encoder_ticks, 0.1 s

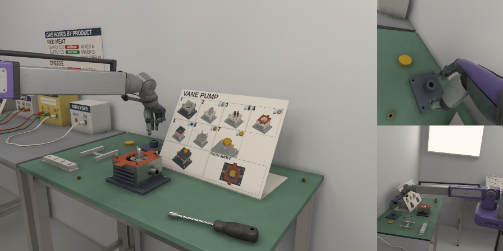R joints -1 84 301 25 -55 -44, 909 87 912, 0 -1 -100, 81 58 -1, 55, tips 15 13 122, 23 83 123, 6 83 123, -8 31 79, -18 32 71. Torso joints 699. Base. Camera 193 -888 1235, 67 70 -25, 72 -69 -1
2039,3001,301,2327,1423,1547,55,15,13,122,23,83,123,6,83,123,-8,31,79,-18,32,71,699,0,0,2048

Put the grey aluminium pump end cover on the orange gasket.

2031,2988,317,2334,1440,1540,55,15,12,122,23,84,123,6,83,123,-8,31,78,-18,32,71,700,0,0,2048
